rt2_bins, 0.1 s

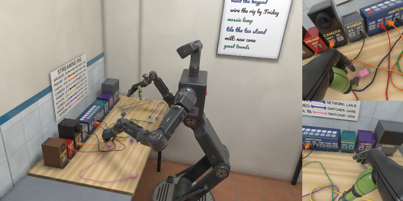R 469 -215 980, 13 46 -88, 95 -30 -2, 96, tips 15 -12 123, 21 106 124, 4 106 125, -13 107 122, -28 104 102. L 502 248 865, 3 -35 -94, -100 -9 0, 7, tips 15 -32 123, 16 -63 124, 6 -43 73, -10 -40 65, -21 -39 59. Base. Camera -31 1621 1826, 18 -89 -42, -98 -21 4

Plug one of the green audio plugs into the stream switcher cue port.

0 128 128 128 128 128 128 0 128 128 128 128 128 128 128 128 128 128 128 128 128 128 128 116 141 131 128 128 117 214 128 128 128 128 128 128 128 128 128 128 128 128 128 128 128 128 128 128
